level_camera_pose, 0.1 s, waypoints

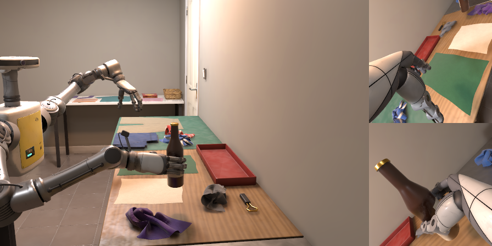R -31 380 1141, 60 26 76, 79 0 -62, 53, tips 13 16 134, 24 84 135, 6 85 135, -11 86 131. L -295 297 1749, 0 100 0, -88 0 47, 104, tips 9 10 133, 25 -112 135, 7 -113 135, -11 -113 131. Base. Camera 571, 0 21 98, 100 -1 0
R492595535560526576579500438053t500500500i500500500m500500500r500500500 L426574687500600500412500547104t500500500i500500500m500500500r500500500 B500500500

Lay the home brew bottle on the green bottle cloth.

R492595535559526576579500439038t501533492i500481496m500489497r500496499 L426574687500600500411500546104 B497538527
